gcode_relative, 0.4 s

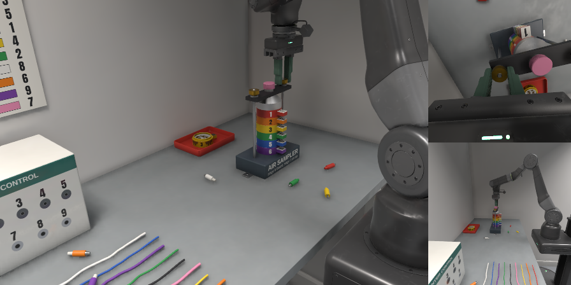R 526 -263 1048, 0 0 -100, 17 99 0, 26. Base. Camera -73 635 1323, 65 -65 -40, -72 -69 -5

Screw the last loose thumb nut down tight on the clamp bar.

G91 G1 X-0.1 Y0.4 Z0.1 A0.0 B0.0 C1.9 S38.2
